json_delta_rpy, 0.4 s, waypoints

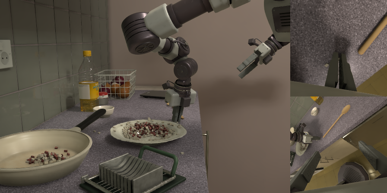R 429 -124 178, 37 64 -67, 58 -72 -37, 104. L 440 215 -2, 28 0 -96, -3 -100 0, 5. Camera -456 853 318, 86 -48 -19, -49 -87 -1

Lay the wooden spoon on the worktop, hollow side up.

{"right": {"position": {"x": 0.1, "y": 0.1, "z": -0.1}}, "left": {"position": {"x": -1.0, "y": 1.0, "z": 5.2}, "grip": 0.07}}
